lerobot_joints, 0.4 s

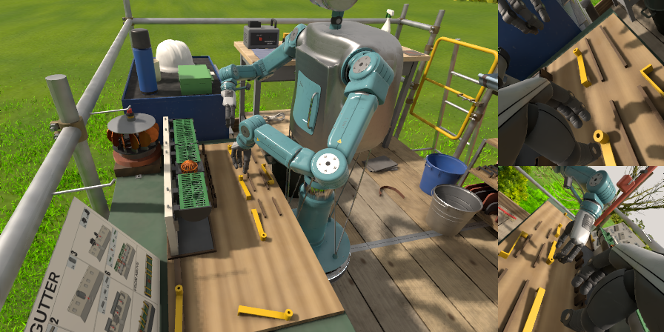R joints 29 49 -35 120 80 -57 -34, 398 -127 906, 7 24 -97, 26 93 25, 33, tips 15 23 124, 24 71 125, 6 70 125. L joints 44 36 -60 111 55 -69 -14, 398 83 826, 0 13 -99, -27 95 12, 33, tips 15 -23 124, 24 -70 125, 7 -71 125. Torso joints 312. Base. Camera 619 960 1456, -23 -79 -57, -97 25 4
{"right_j1.pos": 29.1, "right_j2.pos": 49.1, "right_j3.pos": -35.3, "right_j4.pos": 119.6, "right_j5.pos": 80.5, "right_j6.pos": -57.4, "right_j7.pos": -33.6, "right_grip.pos": 34, "right_thumb_x.pos": 14.8, "right_thumb_y.pos": 22.8, "right_thumb_z.pos": 124.2, "right_index_x.pos": 23.9, "right_index_y.pos": 70.8, "right_index_z.pos": 125.3, "right_middle_x.pos": 6.5, "right_middle_y.pos": 70.4, "right_middle_z.pos": 125.2, "left_j1.pos": 43.7, "left_j2.pos": 35.5, "left_j3.pos": -59.7, "left_j4.pos": 111.4, "left_j5.pos": 54.6, "left_j6.pos": -68.7, "left_j7.pos": -14.4, "left_grip.pos": 34, "left_thumb_x.pos": 14.8, "left_thumb_y.pos": -23.0, "left_thumb_z.pos": 124.3, "left_index_x.pos": 24.0, "left_index_y.pos": -70.5, "left_index_z.pos": 125.4, "left_middle_x.pos": 6.8, "left_middle_y.pos": -70.5, "left_middle_z.pos": 125.0, "t1.pos": 311.7, "forward.pos": 0.0, "left.pos": 0.0, "turn_left.pos": 0.0}

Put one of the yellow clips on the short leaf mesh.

{"right_j1.pos": 29.1, "right_j2.pos": 49.1, "right_j3.pos": -35.3, "right_j4.pos": 119.6, "right_j5.pos": 80.5, "right_j6.pos": -57.4, "right_j7.pos": -33.7, "right_grip.pos": 34, "right_thumb_x.pos": 14.6, "right_thumb_y.pos": 23.2, "right_thumb_z.pos": 124.3, "right_index_x.pos": 23.9, "right_index_y.pos": 71.1, "right_index_z.pos": 125.3, "right_middle_x.pos": 6.5, "right_middle_y.pos": 70.6, "right_middle_z.pos": 125.2, "left_j1.pos": 41.7, "left_j2.pos": 34.6, "left_j3.pos": -60.9, "left_j4.pos": 106.9, "left_j5.pos": 53.2, "left_j6.pos": -64.8, "left_j7.pos": -17.2, "left_grip.pos": 34, "left_thumb_x.pos": 14.9, "left_thumb_y.pos": -22.9, "left_thumb_z.pos": 124.2, "left_index_x.pos": 24.0, "left_index_y.pos": -70.4, "left_index_z.pos": 125.4, "left_middle_x.pos": 6.7, "left_middle_y.pos": -70.2, "left_middle_z.pos": 125.0, "t1.pos": 311.7, "forward.pos": 0.0, "left.pos": 0.2, "turn_left.pos": 0.0}
